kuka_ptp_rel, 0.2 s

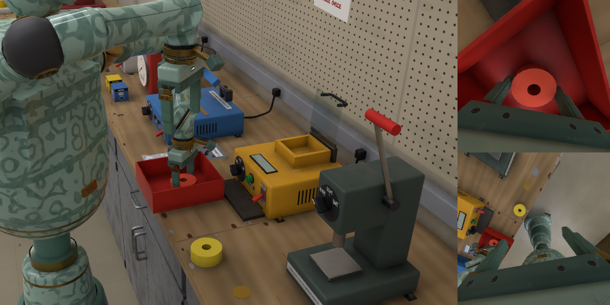R joints 126 11 -101 87 -91 107 -142, 409 -9 424, 0 0 -100, 0 -100 0, 110. L joints 45 83 -92 130 69 -67 77, 220 354 30, 0 -3 -100, 1 -100 3, 84. Torso joints 474. Camera 870 -902 861, -33 83 -46, 92 38 2

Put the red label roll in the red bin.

R: PTP_REL {A1 -0.01, A2 -0.04, A3 -0.01, A4 -0.06, A5 0.00, A6 0.01, A7 -0.03}
L: GRIP(94.3)
